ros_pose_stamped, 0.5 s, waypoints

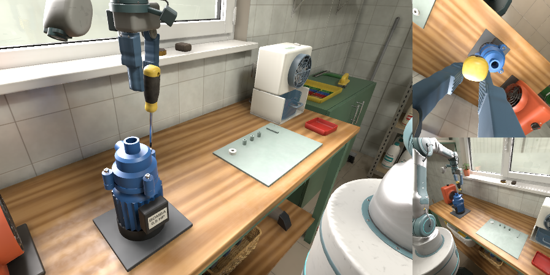R 384 442 375, 1 0 -100, -68 73 -1, 30. Base. Camera -127 487 539, 81 -31 -50, -35 -94 3
pose: {position: {x: 0.3840, y: 0.4424, z: 0.3746}, orientation: {x: -0.368, y: 0.930, z: -0.001, w: 0.006}}
gripper: {position: 0.0296}
base: {forward: 0.0000, left: 0.0000, turn_left: 0.000}

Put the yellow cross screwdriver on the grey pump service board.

pose: {position: {x: 0.3798, y: 0.4327, z: 0.3806}, orientation: {x: -0.064, y: 0.998, z: -0.002, w: 0.008}}
gripper: {position: 0.0000}
base: {forward: 0.0001, left: 0.0000, turn_left: 0.000}
